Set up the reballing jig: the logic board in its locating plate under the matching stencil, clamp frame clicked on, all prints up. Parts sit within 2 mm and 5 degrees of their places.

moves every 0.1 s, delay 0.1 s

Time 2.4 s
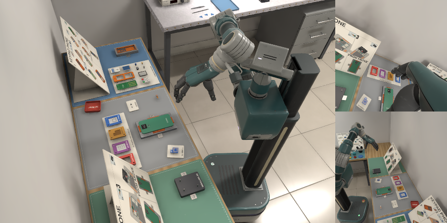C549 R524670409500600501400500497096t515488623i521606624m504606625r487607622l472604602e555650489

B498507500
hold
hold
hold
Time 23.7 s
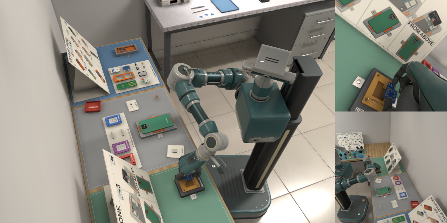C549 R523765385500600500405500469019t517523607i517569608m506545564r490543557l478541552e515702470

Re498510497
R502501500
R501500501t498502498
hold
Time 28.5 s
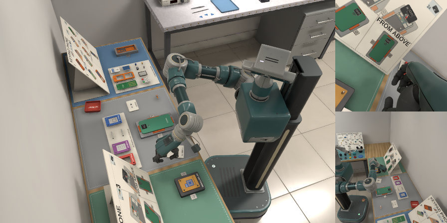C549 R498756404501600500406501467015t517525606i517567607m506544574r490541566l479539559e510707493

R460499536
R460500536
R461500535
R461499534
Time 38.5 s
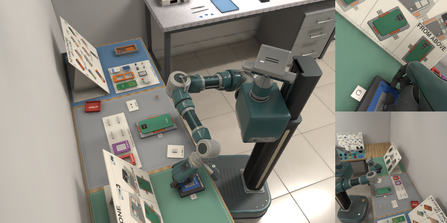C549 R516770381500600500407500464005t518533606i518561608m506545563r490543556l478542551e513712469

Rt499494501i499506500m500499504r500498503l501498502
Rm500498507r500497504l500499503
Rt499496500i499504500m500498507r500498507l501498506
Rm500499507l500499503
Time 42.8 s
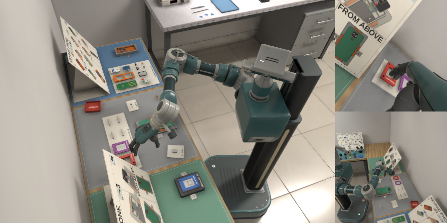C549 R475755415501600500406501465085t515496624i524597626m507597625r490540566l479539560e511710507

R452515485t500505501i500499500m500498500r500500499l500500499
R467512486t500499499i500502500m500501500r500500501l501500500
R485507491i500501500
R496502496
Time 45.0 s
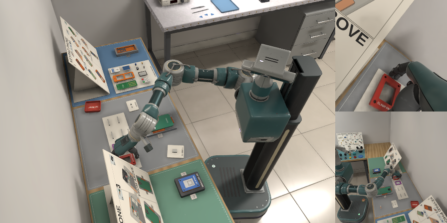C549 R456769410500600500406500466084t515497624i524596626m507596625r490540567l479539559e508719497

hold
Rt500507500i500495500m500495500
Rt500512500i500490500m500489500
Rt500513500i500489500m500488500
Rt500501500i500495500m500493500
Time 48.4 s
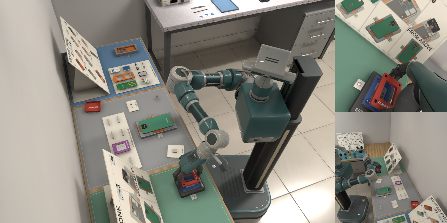C549 R523760384500600500406500466069t515505625i524590626m507590625r490542556l478542551e514706470

hold
hold
hold
hold
hold
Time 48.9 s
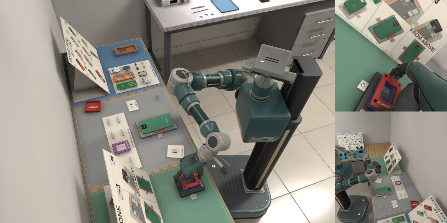C549 R524761383500600500406500466069t515505625i524590626m507590625r490542556l478542551e514706468

R500499501
Rt503544491i498478499m499478496r500501500
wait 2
R501504500
R500509501
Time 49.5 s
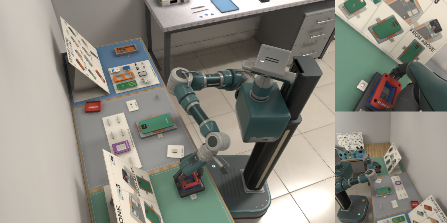C549 R524761383500600500406500466070t515505625i523590626m506590625r490543556l478542551e514706468

R500510501
R501508500t503545490i499477499m499477496
R501507500
R501508500
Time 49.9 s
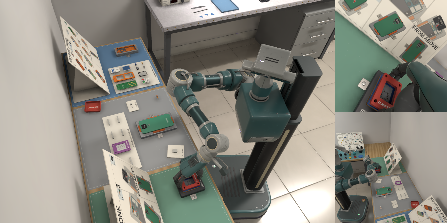C549 R524765383500600500406500466070t516505625i524590626m506590625r490543556l478542551e514708468

R501508500
R501510500
R501513501
R501515501
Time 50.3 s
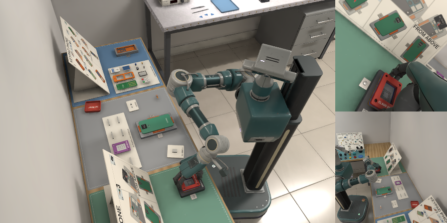C549 R524766383500600500406499466069t515505625i524590626m506590625r490543556l478542551e514709468

R501514501t503544490i499478498m500478496
hold
Rt503543491i499479499m500479497
Rt502542492i498480499m500480497
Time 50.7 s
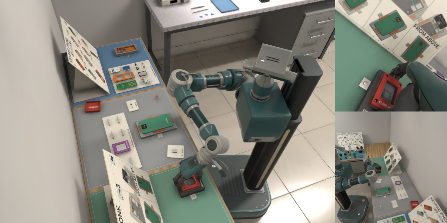C549 R523767383499600499406499466069t516505624i524589625m506589625r490543556l478542551e514709468

Rt502539494i499482500m500482498
R502507501t502538494
R502502501t502537494i499483500m499483498
R501498500
R501495500t502539493i498481499m499481497
Rt502540493
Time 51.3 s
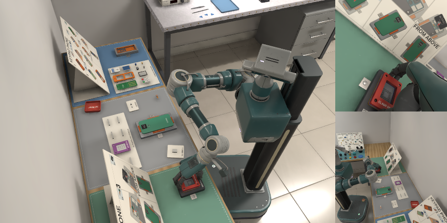C549 R523766383499600500406499466070t516505624i524590625m506590625r490543556l478542551e514708468

Ri499480499
R501496501
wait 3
R501497501
R501499501t501530496i499486500m500485498
Rt500510500i500495500m500495500
Rt500499500i500501500m500501500
Rt500499500i500501500m500501500
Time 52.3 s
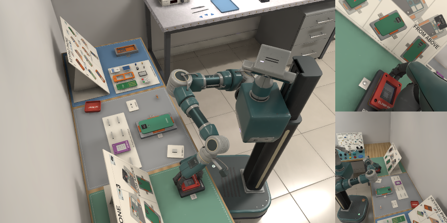C549 R523766383499600500406499466071t516505624i524590625m506590625r490543556l478542551e514708468

Rt500499500i500502500m500502500
Rt500498500i500502500m500502500
Rt500494500i500505500m500505500r500499501l500499501
Rt500492500i500507500m500507500r500498504l501497503
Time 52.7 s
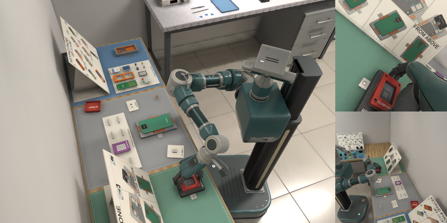C549 R523766383500600500406500466076t516502624i524593625m507593625r490543556l478542551e514708468

Rt499496500i500505500m500505500r500499504l500499504
Ri499500500m500501500r500499507l500499503
R501499500t499502500i499497500m500497500l500500505
R501495500r500499505
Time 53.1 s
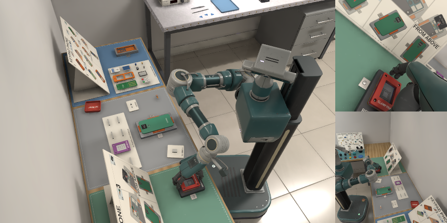C549 R523766384500600500406500466088t515496624i524599625m507599625r490541561l478540554e514708468

R502488500t500501500r500500502l501500504
R505480502r500500502
R509473503r500500501e505481502
R513469504e510466504
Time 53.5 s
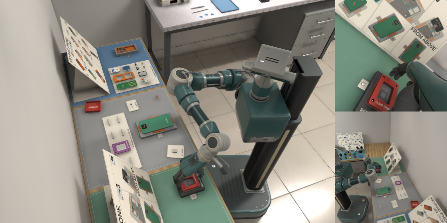C549 R524761384500600500406500466084t515497624i523596625m507596625r490540565l479539559e515706468

R515467505e515457505
R513472505e516460506
R510480504e513470505
R506490502e507484503
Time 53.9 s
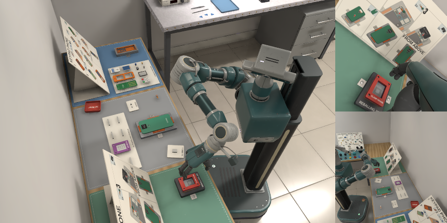C549 R529748386500600500406500466084t515497624i523596625m507596625r490540566l479539559e520690470

Re502495501
hold
hold
hold
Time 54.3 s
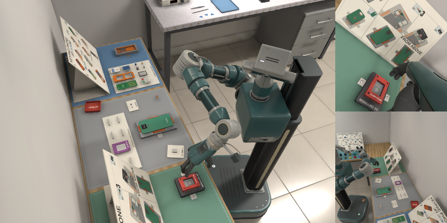C549 R531746386500600500406500466084t515497624i523596625m507596625r490540566l479539559e522686471

hold
hold
hold
hold
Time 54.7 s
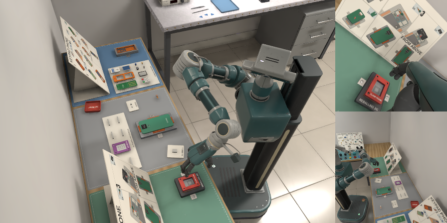C549 R531746386500600500406500466084t515497624i523596625m507596625r490540566l479539559e522686471

hold
hold
hold
hold
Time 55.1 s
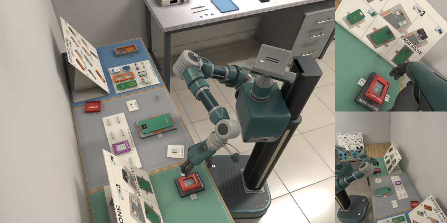C549 R531746386500600500406500466084t515497624i523596625m507596625r490540566l479539559e522686471

done
